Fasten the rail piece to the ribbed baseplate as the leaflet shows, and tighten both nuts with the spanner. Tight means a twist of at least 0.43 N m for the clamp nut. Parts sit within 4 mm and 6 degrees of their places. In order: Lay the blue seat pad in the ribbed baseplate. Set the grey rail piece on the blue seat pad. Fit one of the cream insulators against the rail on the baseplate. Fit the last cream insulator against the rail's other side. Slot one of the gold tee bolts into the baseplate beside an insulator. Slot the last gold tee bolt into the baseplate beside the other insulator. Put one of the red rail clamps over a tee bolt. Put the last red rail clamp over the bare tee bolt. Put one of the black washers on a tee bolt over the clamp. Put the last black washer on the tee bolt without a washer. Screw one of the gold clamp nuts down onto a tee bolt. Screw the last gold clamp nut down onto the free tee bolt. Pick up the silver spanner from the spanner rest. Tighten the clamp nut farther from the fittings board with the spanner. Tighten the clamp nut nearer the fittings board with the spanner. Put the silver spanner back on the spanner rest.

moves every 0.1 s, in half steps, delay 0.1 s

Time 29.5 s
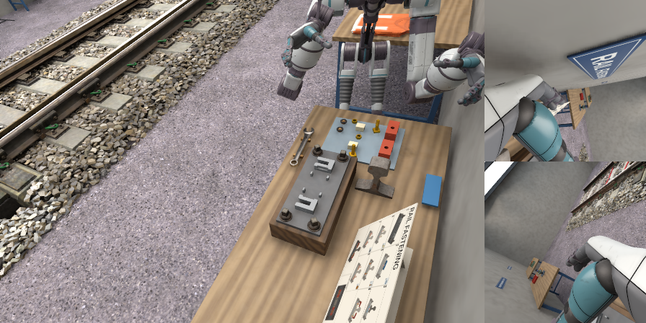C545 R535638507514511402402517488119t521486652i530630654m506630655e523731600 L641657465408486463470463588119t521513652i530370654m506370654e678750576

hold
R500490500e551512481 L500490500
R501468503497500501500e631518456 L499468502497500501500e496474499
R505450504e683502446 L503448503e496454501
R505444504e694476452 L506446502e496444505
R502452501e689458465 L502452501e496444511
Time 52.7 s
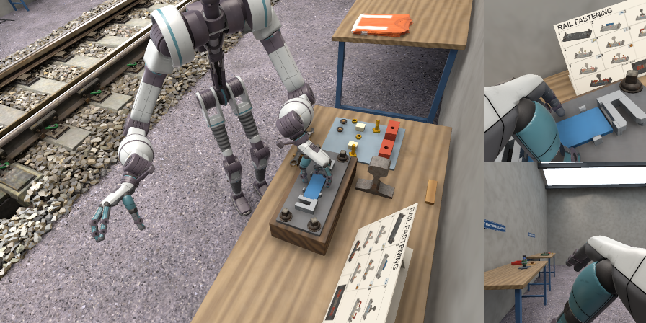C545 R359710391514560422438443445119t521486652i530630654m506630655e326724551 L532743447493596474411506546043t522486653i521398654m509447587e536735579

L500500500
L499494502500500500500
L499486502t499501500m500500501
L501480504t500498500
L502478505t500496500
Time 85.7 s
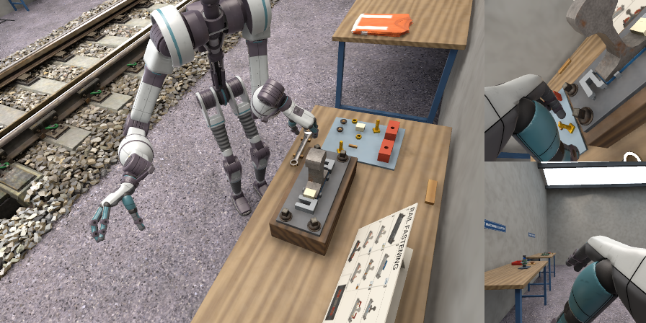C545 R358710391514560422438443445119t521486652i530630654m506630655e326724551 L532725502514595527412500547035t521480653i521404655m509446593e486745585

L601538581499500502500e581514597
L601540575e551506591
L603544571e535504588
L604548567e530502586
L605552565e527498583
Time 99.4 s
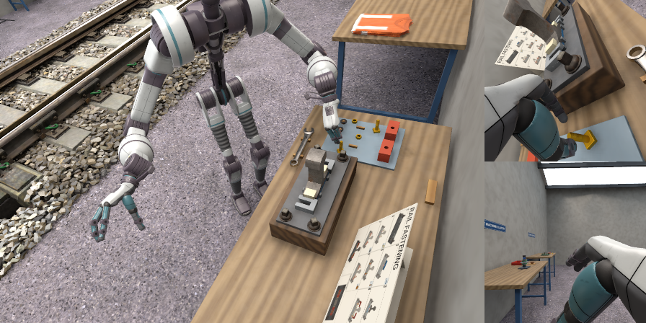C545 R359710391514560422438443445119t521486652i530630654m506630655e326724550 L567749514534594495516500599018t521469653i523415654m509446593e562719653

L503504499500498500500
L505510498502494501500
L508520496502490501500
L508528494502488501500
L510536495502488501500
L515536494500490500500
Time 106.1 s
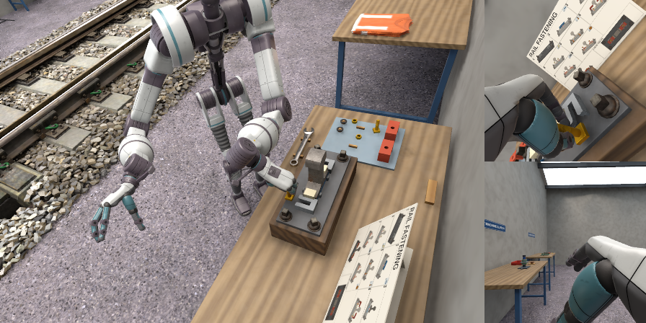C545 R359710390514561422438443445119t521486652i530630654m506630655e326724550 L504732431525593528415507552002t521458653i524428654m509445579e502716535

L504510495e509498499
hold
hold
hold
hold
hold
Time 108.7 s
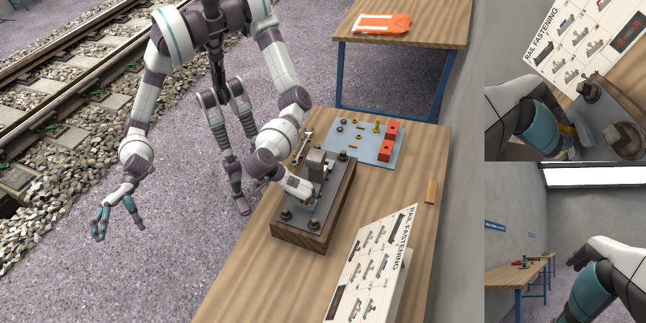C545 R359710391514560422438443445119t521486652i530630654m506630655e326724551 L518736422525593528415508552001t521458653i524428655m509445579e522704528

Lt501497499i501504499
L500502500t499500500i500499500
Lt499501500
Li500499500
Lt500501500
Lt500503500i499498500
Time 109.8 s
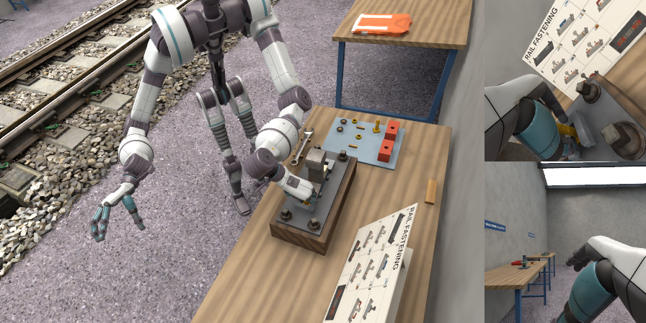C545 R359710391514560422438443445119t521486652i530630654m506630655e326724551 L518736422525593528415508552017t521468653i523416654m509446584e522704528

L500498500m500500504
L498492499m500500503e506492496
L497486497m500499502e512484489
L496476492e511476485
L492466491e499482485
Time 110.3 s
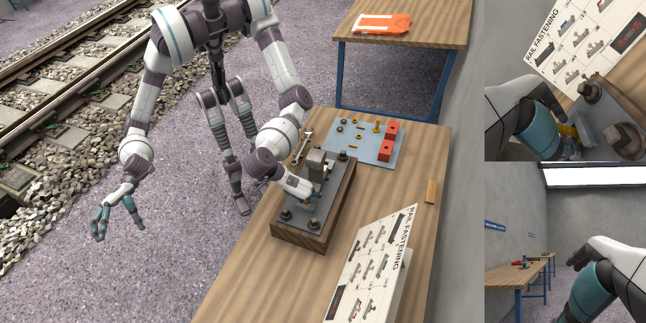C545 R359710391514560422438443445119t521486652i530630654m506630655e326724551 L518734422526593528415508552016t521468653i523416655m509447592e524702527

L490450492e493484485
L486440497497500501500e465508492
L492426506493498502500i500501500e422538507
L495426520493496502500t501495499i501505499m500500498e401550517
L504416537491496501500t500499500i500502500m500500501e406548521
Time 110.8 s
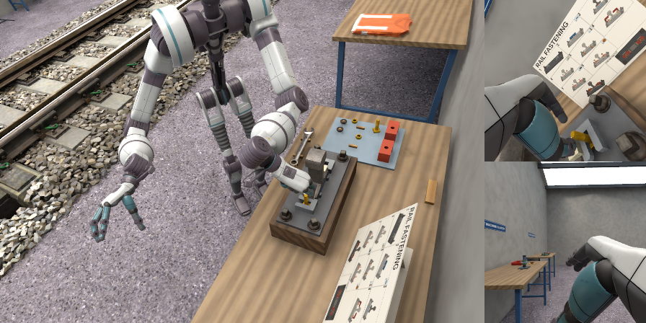C545 R359710391514560422439443445119t521486652i530630654m506630655e326724551 L516720421524594525414508551017t521468653i523416655m509446593e516703525

L513402555485496501500t500497500i500503500m500501500e413544525
L525406576480494504500t500502501i500498501m500500501e431546536
L535420594477494505500t500499500i500501500e459548545
L548448607475494506500t500501500i500499500e493556559
L560472615472494507500e527564577
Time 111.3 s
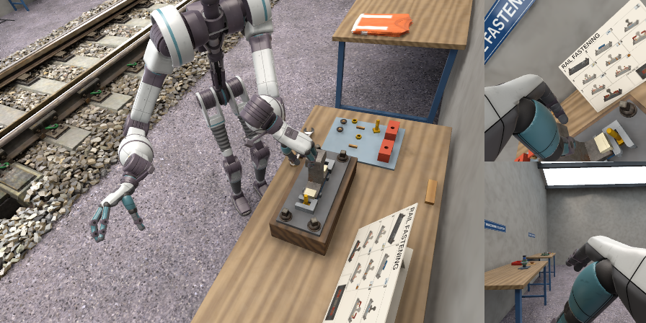C545 R358710391514560422438443445119t521486652i530630654m506630655e326724551 L520696437518598510412511546014t522466653i523418655m509446593e496716533

L569496619472494507500e559566592
L574512618474494508500e590564607
L576522617474496508500e607558621
L580528614477496507500e579554628
L581536610481494506500e539550627
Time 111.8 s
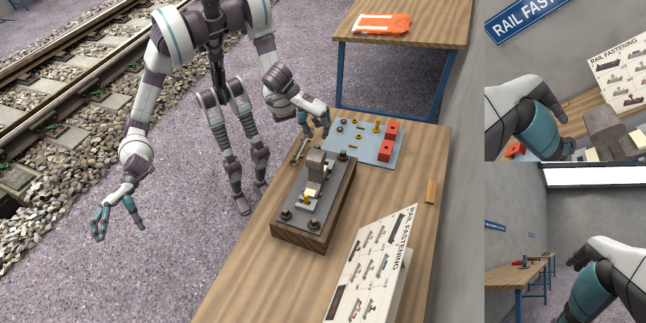C545 R359710391514560422439443445119t521486652i530630654m506630655e326724551 L537695466510598484409516538014t521466653i523418655m509446593e513733560

L581538604487494506500e519542623
L583544598492494506500e514532619
L587546593497494503500e514524613
L587552591501492503500e514518608
L589552587503492503500e512512601
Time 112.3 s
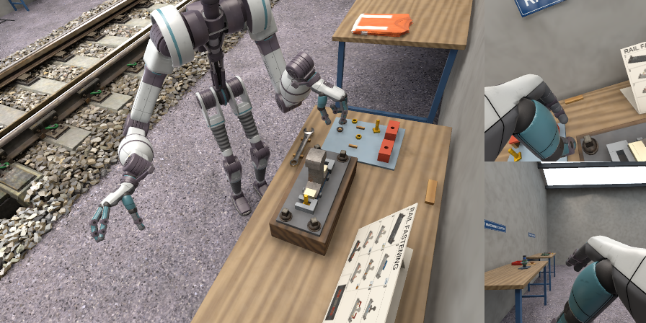C545 R358710391514560422439443445119t521486652i530630654m506630655e326724551 L560706494506596472406515532014t521466653i523417655m509446593e520743593

L588554583503494503500e510508596
L589558581503494503500e508504594
L589560579502494505500e504502588
L591560580502492505500e502498581
L592564578500492506500e499496578
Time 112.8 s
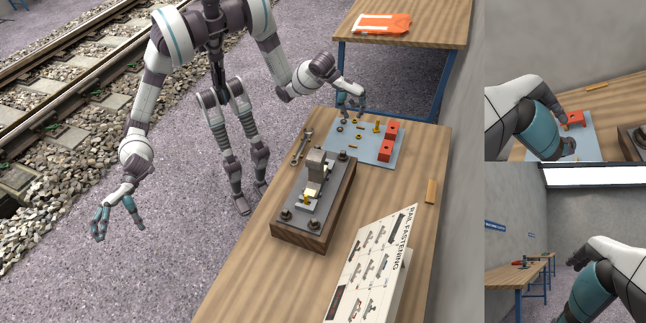C545 R358710391514560422439443445119t521486652i530630654m506630655e326724551 L584721516503597475404510527014t521466653i523417655m509446593e522745619

L592564576497494508500
L591566573496494507500
L592568571494494506500
L587566568492494506500
L575558559492494506500
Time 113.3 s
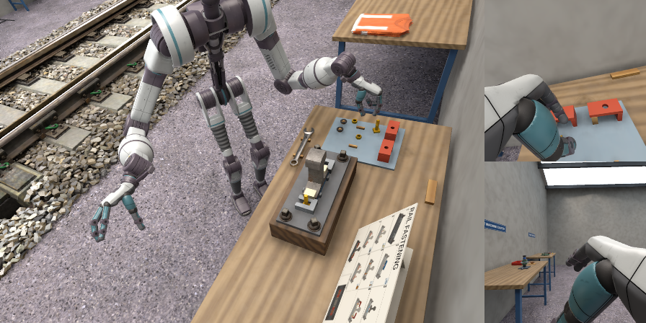C545 R359710391514560422439443445119t521486652i530630654m506630655e326724551 L609739537497596472402503521014t521466653i523417655m509446593e522744637

L559546545494496504500
L538530530495498502500
L520516515497498501500
L507506504
hold
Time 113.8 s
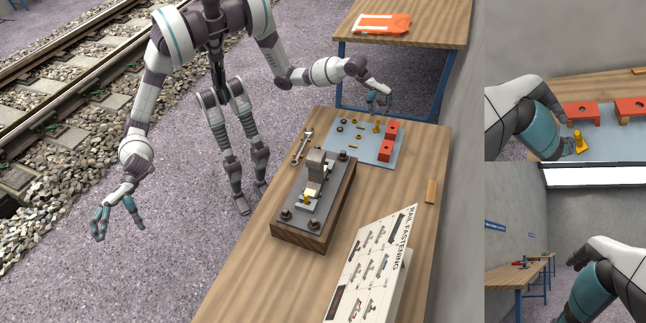C545 R359710391514560422439443445119t521486652i530630654m506630655e326724550 L623749548494594467402500519014t521466653i523417655m509446593e522742644

hold
hold
L501506498500502500500
L499512496500506500500
L500520494500510500500
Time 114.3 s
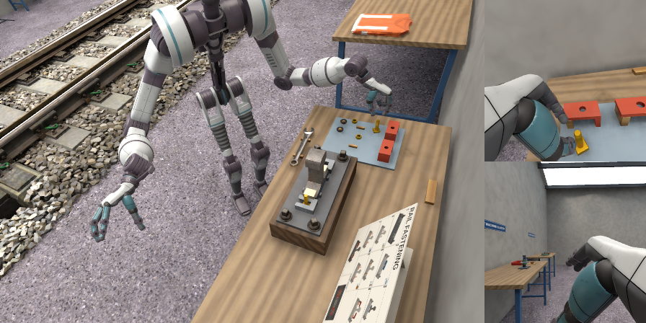C545 R359710391514560422438443445119t521486652i530630654m506630655e326724550 L623750548494594467402500519014t521466653i523417655m509446593e522742643

L499526489500514500500
L498534487500514500500
L498538487498510499500
L496534488498506499500
L495528490
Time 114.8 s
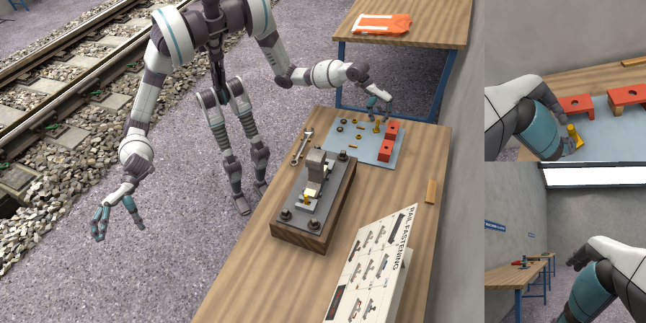C545 R359710391514560422438443445119t521486652i530630654m506630655e326724550 L622758545490594468404500529014t521466653i523417655m509446593e523741646

L498518493
L499510496500500500500
hold
L500500500
Li500501500
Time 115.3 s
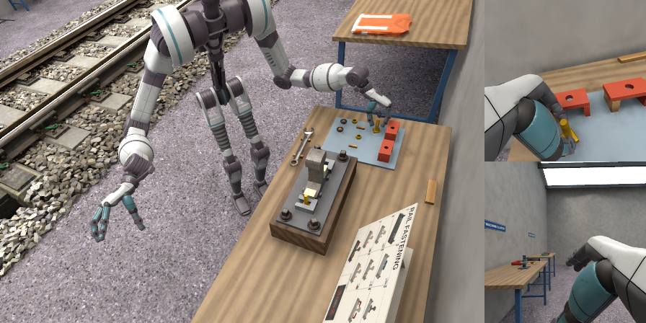C545 R359710391514560422439443445119t521486652i530630654m506630655e326724550 L622762543490594468405500530014t521466653i523417655m509446593e522742645

Lt500496500i500504500
hold
Li500504500
Lt500497500i501504500
Li501504500
Lt500497500i501504500
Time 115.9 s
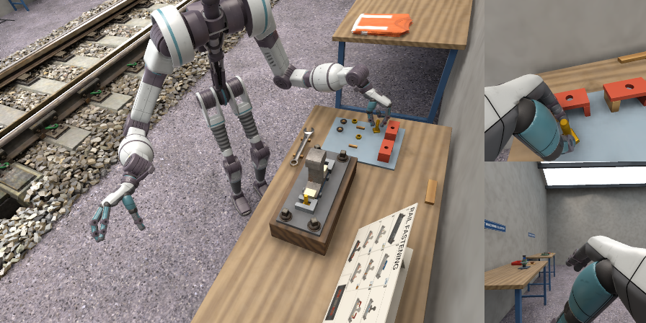C545 R359710391514560422438443445119t521486652i530630654m506630655e326724550 L622762543490594468405500530008t522462653i523422655m509446593e521742645

Lt500497500i500504500
Li500504500
Lt499497500i499499500
Lt500498500i501503499
Lt500492498i501509497m500500497
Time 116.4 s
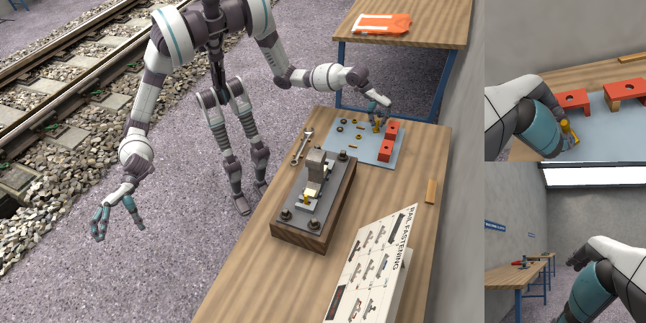C545 R359710391514560422438443445119t521486652i530630654m506630655e326724550 L622762543490594468405500530003t522460653i524426655m509446593e522742645

Lt501488496i502515495m500501496
Lt501487496
Lt502486496i503515495m500500496
L500498500m500500496
L500494500m500500496
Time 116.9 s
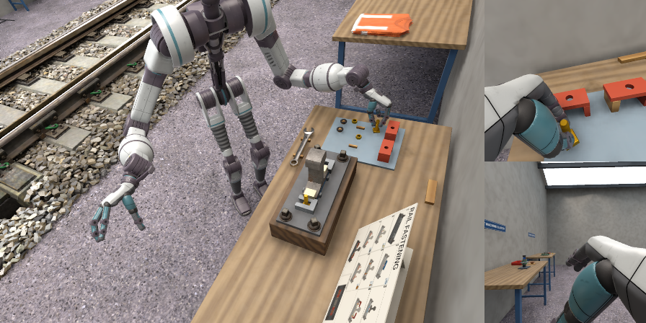C545 R359710391514560422438443445119t521486652i530630654m506630655e326724550 L622762543490594468405500530000t521458653i524428654m509446588e522742645

L500484500m500500496
L500476500
L500474500i501513496m500500496
L500472500
L500476500m500499497
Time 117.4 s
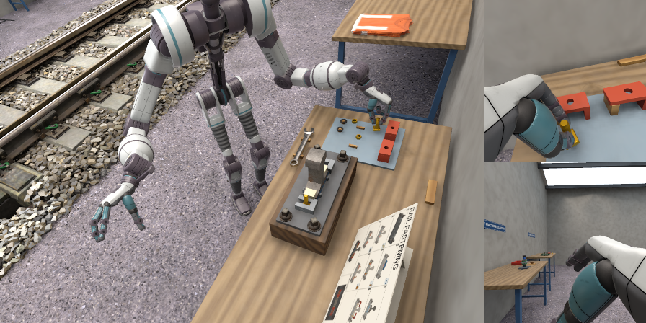C545 R359710391514560422438443445119t521486652i530630654m506630655e326724550 L622758543490594468405500530000t521458653i525428655m509446583e523741645

L499486502
hold
L500498500i502514495m500499499
hold
hold
L491494490500502500500
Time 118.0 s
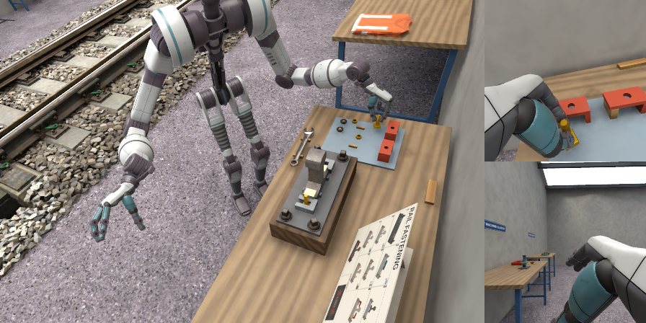C545 R359710391514560422438443445119t521486652i530630654m506630655e326724550 L622755543490594468405500530001t521458653i524428655m509444579e524741645

L478486478500504500500
L458474456500506500500
L439466437500508500500
L421456422501510498500
L411450415501512498500
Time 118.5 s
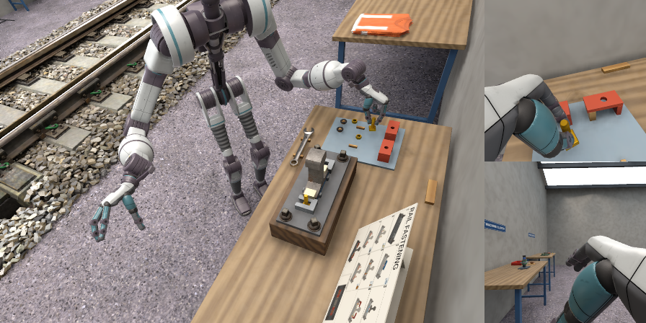C545 R359710391514560422438443445119t521486652i530630654m506630655e326724550 L611749532489594468406501535001t521458653i524428655m509444579e524742641

L404446417499514497500
L401446420498514499500
L399444423498514499500
L398442427500514500500
L394442432500514500500t504486496
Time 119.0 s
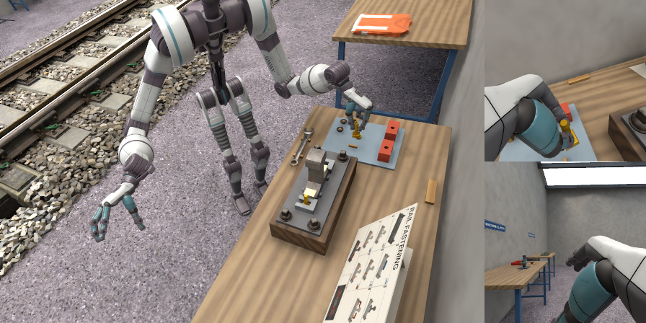C545 R359710391514560422438443445119t521486652i530630654m506630655e326724550 L584734510487594469411503546001t521458653i524428655m509444579e522745627

L393442436498514499500
L390442437498514499500e526492454
L389444441500514500500e538488456
L390458444500514500500e514494446
L391478442497512501500e517494455
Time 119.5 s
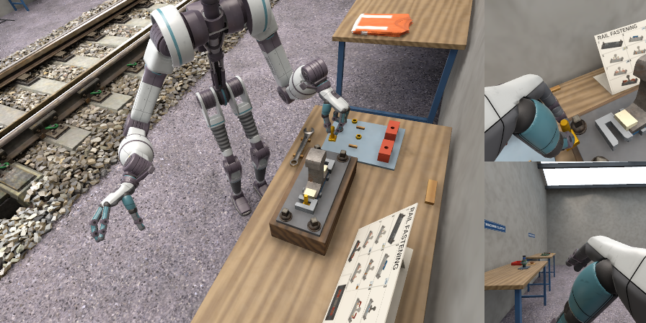C545 R359710391514560421438443445119t521486652i530630654m506630655e326724550 L555719493486594471418505557002t522458653i524428655m509444579e525744612

L401510443497510501500e508496475
L418542449e480504489
L444564460499504502500
L465570471
L484554484
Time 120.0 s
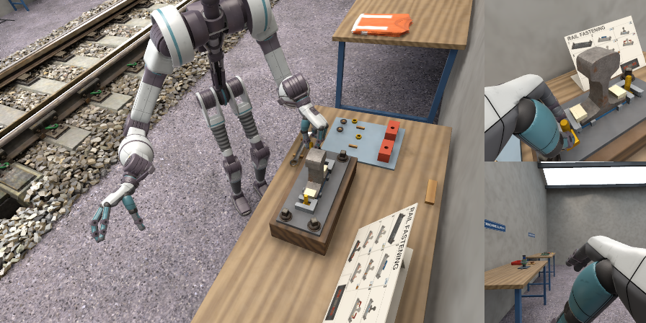C545 R358710391514561422438443445119t521486652i530630654m506630655e326724550 L533727480484594471422505562002t522458653i524428655m509444579e522745606

L496534494
L503514499
L502506501
hold
hold
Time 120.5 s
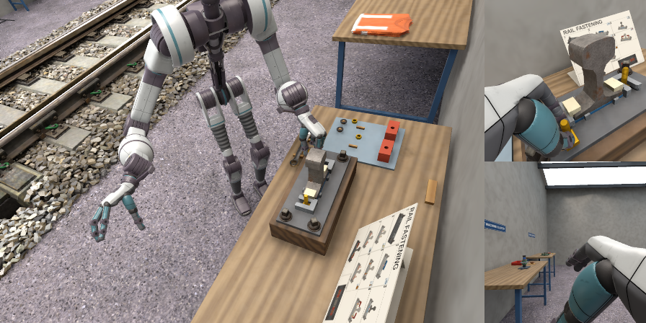C545 R359710391514560422439443445119t521486652i530630654m506630655e326724551 L531734478483594471422505562002t522458653i524428655m509444579e519746609

L500502500498502499500
L502504501498504499500
L504506499498504499500
L508506496498504499500
L513506494
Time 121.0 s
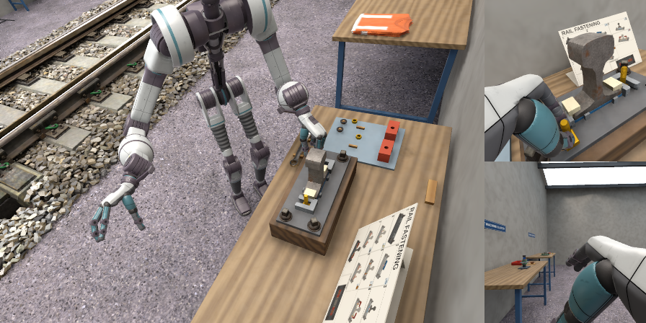C545 R359710391514560422438443445119t521486652i530630654m506630655e326724551 L532735478483594470423507564002t522458653i524428655m509444579e520746610

L518504489498502499500
L523500489
L523500487
L523500487
L525500488
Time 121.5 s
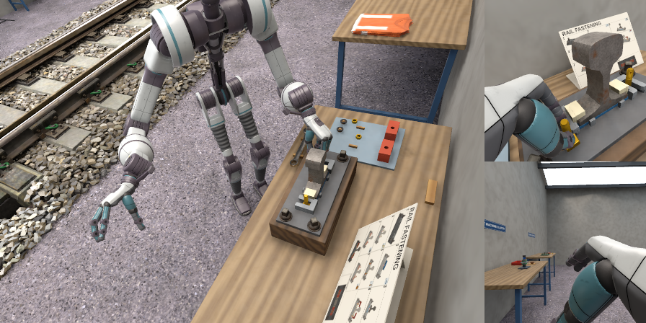C545 R359710391514560422438443445119t521486652i530630654m506630655e326724551 L537736475483594470424507565002t523458653i524428655m509444579e523745610

L525500488
L523500487
L521500488
L518500489
L513500492
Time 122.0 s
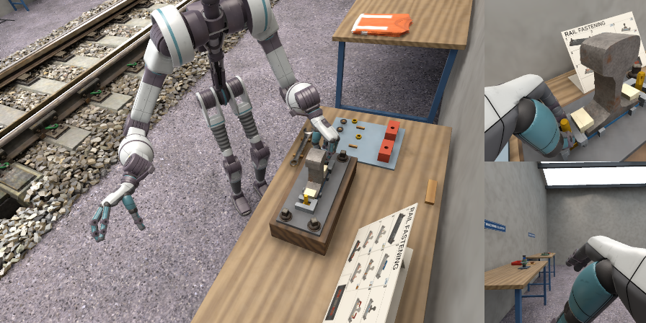C545 R359710391514560422438443445119t521486652i530630654m506630655e326724551 L543736472483594470424507565002t523458653i524428655m509444579e526744607

L510500495
hold
Lt501486495i502513495
hold
hold
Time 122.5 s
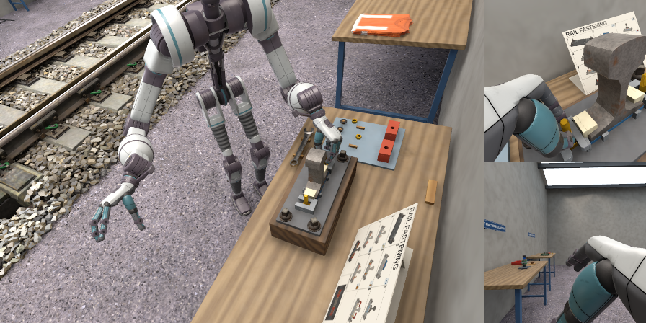C545 R359710391514560422438443445119t521486652i530630654m506630655e326724551 L545736471483594470424507565001t523458653i524428655m509444579e527743606

Lt501490497i502510497
Lt501497499i501504499
Lt500501500i500499500
hold
Lt500501500
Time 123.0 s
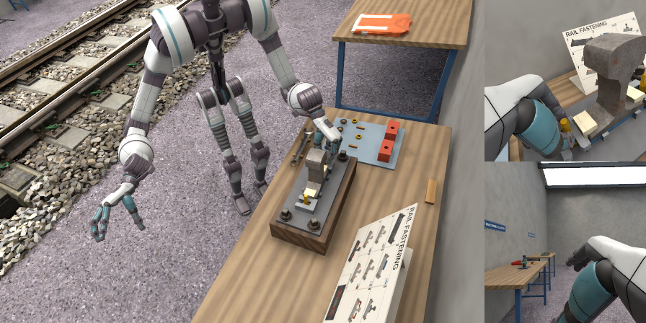C545 R359710391514560422438443445119t521486652i530630654m506630655e326724551 L545736471483594469424507565003t522459653i524426655m509444579e527743606

Li500499500
Lt500503500i499498500
Lt500508500i499492499m500501503
Lt500510501i499491500m500502505
Lt499506501m500501509
Lm500499506
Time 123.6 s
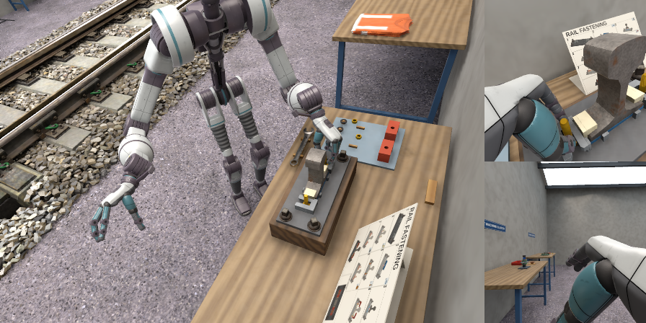C545 R359710391514560422438443445119t521486652i530630654m506630655e326724551 L545736471483594469424507565013t522466653i523419654m509445582e527743606

Lm500500504
Lm500500503
L501494503m500500503
L502486505m500500503
L506474508m500500503e516494495
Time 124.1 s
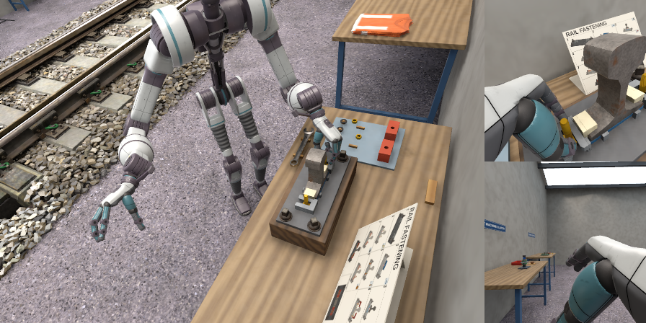C545 R359710391514560422438443445119t521486652i530630654m506630655e326724551 L545736471483594469424507565017t521468654i523416655m509446589e527743606

L507466511
L508462513
L506462513
L504470508
L502480505
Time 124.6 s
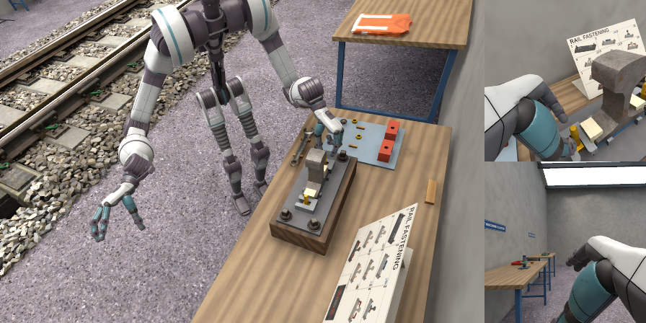C545 R359710391514560422438443445119t521486652i530630654m506630655e326724551 L547727474483594469424507565017t521468654i523416655m509446592e531742604

hold
L502498501
hold
hold
hold
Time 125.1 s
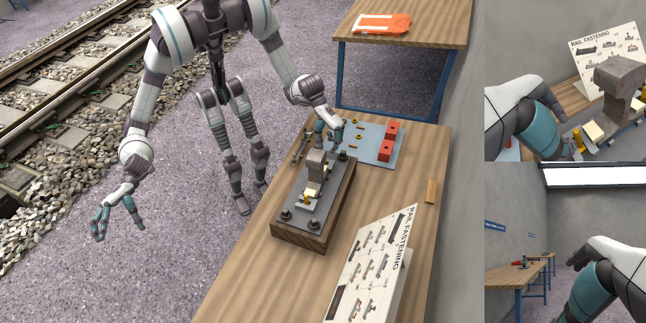C545 R359710391514560422438443445119t521486652i530630654m506630655e326724551 L547724475483594469424507565017t521468654i523416655m509446592e532742603

Lt500505501i500493502m499500505
Lt500518502i500481502m498496524
Lt500530502i501469501m497471551
Lt500539498i502466498m498434555
Li506474496m499437536
Lt500516496i506485497m500457511
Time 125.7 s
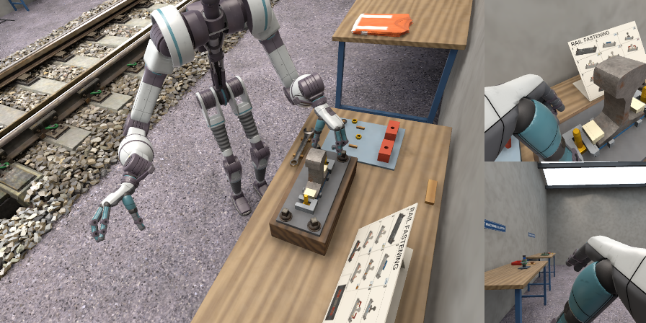C545 R359710391514560422438443445119t521486652i530630654m506630655e326724551 L547724475483594469424507565091t521503655i524380656m506404652e532742603

Lm500479500
hold
hold
hold
Lm500499500
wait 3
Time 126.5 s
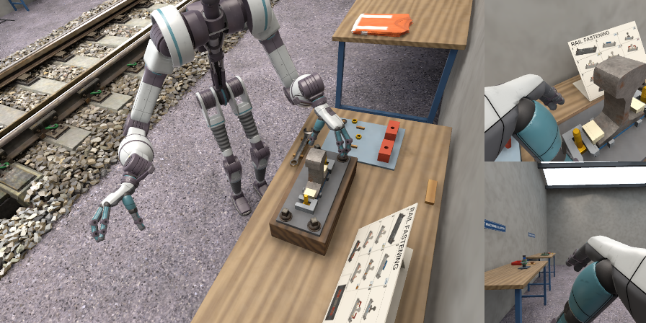C545 R359710391514560422438443445119t521486652i530630654m506630655e326724551 L547724475483594469424507565119t521513652i530370653m506370655e532742603

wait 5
L511502506503500499500t500495501i500504501
L525504513t500491501i500507501m500504500
L545506522506498496500t500489501i500510501m500507500
L564512528510494491500t500489500i500510500m500510500
L586522533513492487500t500489500i500510500m500511500
L600530534514490484500t500489500i500510500m500511500e548480533
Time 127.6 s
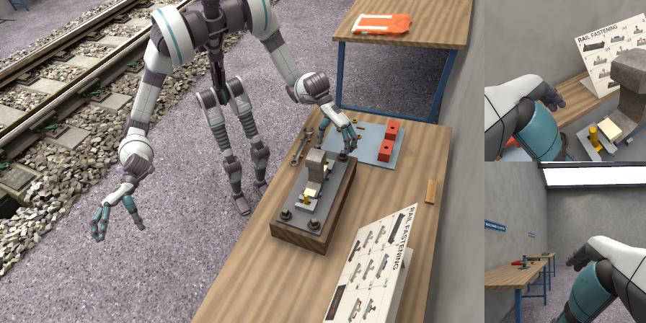C545 R359710391514560422438443445119t521486652i530630654m506630655e326724551 L557726479487596473423507564102t521502653i530381655m506377655e537740606

L605538532515490482500t500489500i500510500m500511500e547480535
L607542528513490481500i500511500m500511500e540482531
L607548526513488486500t500494500i500505500m500511500e537484523
L606548523517488489500t500496500i500505500m500505500
L607550522523490493500t500497500i500503500m500505500
